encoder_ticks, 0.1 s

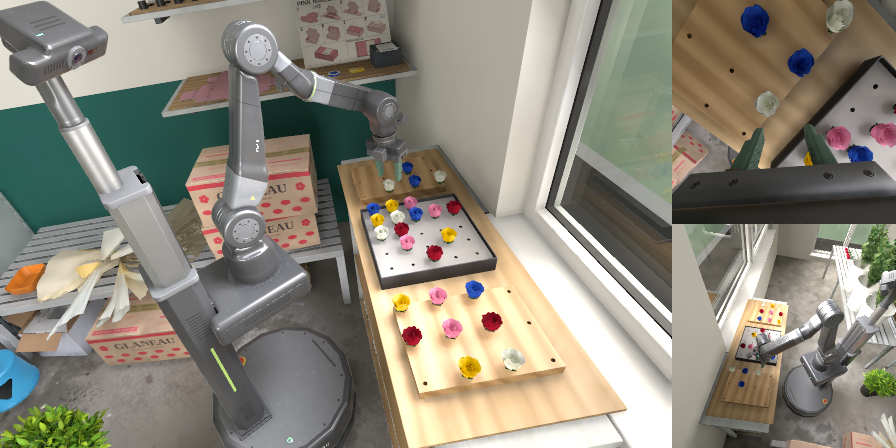R joints 5 27 91 2 56 -22, 523 -102 129, 11 2 -99, 26 -97 1, 52. Torso joints 456. Base. Camera -156 -852 751, 41 67 -62, 79 -60 -12
2110,2353,3078,2075,2689,1800,52,456,0,0,2048

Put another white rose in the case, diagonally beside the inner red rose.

2070,2382,3061,2074,2673,1840,52,456,0,0,2048
